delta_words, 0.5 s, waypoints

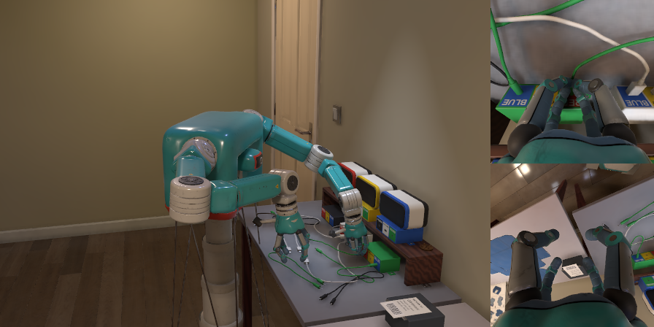R 130 601 1195, 16 99 -2, 82 -12 56, 55, tips 0 -34 123, 34 0 123, 0 34 123, -34 0 123. L 408 784 1576, 21 98 7, -85 15 51, 5, tips 0 6 122, 7 0 123, 0 -13 126, -10 0 126. Base. Camera 816, 0 27 96, 100 1 0

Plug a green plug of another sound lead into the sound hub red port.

R right 0t500499500i500500500m500500500r500500500 L right 4 up 2 away 1 tipright 1 open 43t500527501i526500501m500480497r477500497 B500500500
